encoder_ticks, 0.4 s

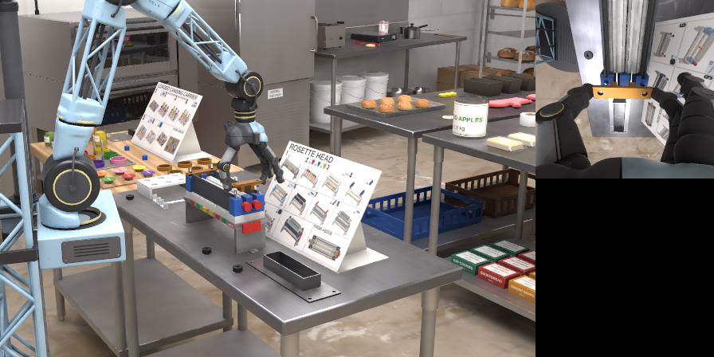R joints -1 11 15 123 -4 45 2, 548 131 209, 2 1 -100, 96 28 2, 93, tips 0 -62 176, 30 95 176, 0 54 178, -30 95 176. Torso joints 532. Base. Camera 20 -1886 841, 27 92 -29, 96 -28 0
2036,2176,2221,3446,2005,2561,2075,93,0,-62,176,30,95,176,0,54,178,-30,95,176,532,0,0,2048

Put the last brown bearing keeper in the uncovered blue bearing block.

2032,2182,2220,3448,1998,2548,2083,78,0,-31,173,30,95,176,0,8,168,-30,95,176,532,0,0,2048
